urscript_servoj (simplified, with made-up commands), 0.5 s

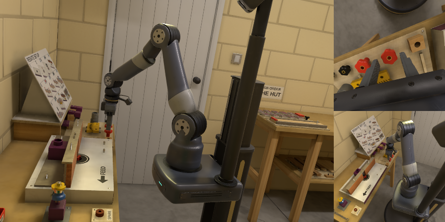R joints 50 33 95 0 52 -38, 328 -320 61, 0 0 -100, 21 98 0, 47. Torso joints 485. Base. Camera 540 1042 542, -33 -91 -26, -94 30 15
servoj([0.8727, 0.5712, 1.6634, -0.0015, 0.9083, -0.6600])
rq_move(147)
set_torso([0.485])
set_base([0.000, 0.000, 0.0000])

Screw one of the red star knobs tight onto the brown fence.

servoj([0.8733, 0.6133, 1.6736, -0.0014, 0.8562, -0.6605])
